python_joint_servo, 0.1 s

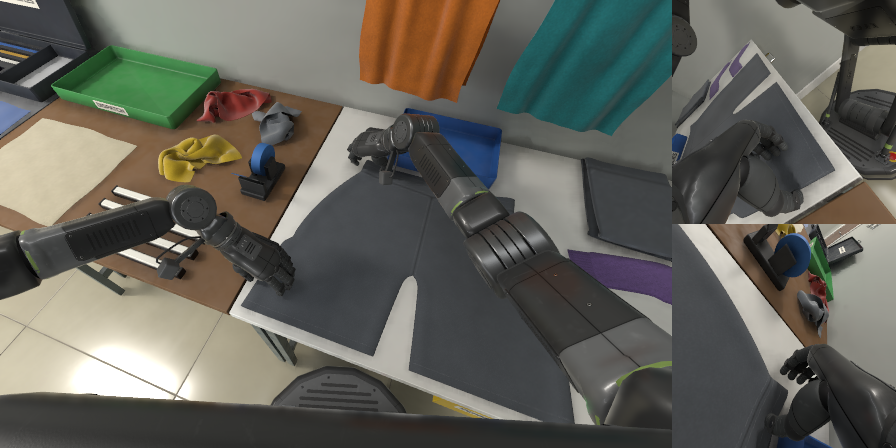R joints 53 3 -37 42 47 -49 -57, 660 -54 829, 31 -15 -94, 42 91 0, 57, tips 15 11 124, 21 83 125, 4 83 125, -12 83 122, -28 86 109. L joints 47 54 -74 106 96 -60 -71, 315 165 825, 0 0 -100, 33 95 0, 57, tips 15 -11 124, 21 -83 125, 4 -83 125, -12 -84 122, -27 -86 109. Torso joints 354. Base. Head 3 56. Camera 67 5 1433, 55 3 -83, 5 -100 0
right.servo_j([0.923, 0.049, -0.640, 0.731, 0.815, -0.857, -1.003])
right.gripper.move(0.057)
right.move_thumb(0.015, 0.011, 0.124)
right.move_index(0.021, 0.083, 0.125)
right.move_middle(0.004, 0.083, 0.125)
right.move_ring(-0.012, 0.083, 0.122)
right.move_little(-0.028, 0.086, 0.109)
left.servo_j([0.821, 0.948, -1.300, 1.854, 1.675, -1.053, -1.233])
left.gripper.move(0.057)
left.move_thumb(0.015, -0.011, 0.124)
left.move_index(0.021, -0.083, 0.125)
left.move_middle(0.004, -0.083, 0.125)
left.move_ring(-0.012, -0.084, 0.122)
left.move_little(-0.027, -0.086, 0.109)
torso.move(0.354)
base.move(0.000, 0.000, 0.000)
head.move(0.052, 0.976)

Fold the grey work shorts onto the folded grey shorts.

right.servo_j([0.922, 0.041, -0.638, 0.704, 0.821, -0.837, -1.023])
right.gripper.move(0.058)
right.move_thumb(0.015, 0.010, 0.124)
right.move_index(0.021, 0.083, 0.126)
right.move_middle(0.004, 0.084, 0.125)
right.move_little(-0.028, 0.086, 0.110)
left.servo_j([0.810, 0.942, -1.302, 1.842, 1.668, -1.044, -1.242])
left.gripper.move(0.058)
left.move_thumb(0.015, -0.010, 0.124)
left.move_index(0.021, -0.083, 0.126)
left.move_middle(0.004, -0.084, 0.125)
left.move_ring(-0.012, -0.083, 0.122)
left.move_little(-0.028, -0.087, 0.110)
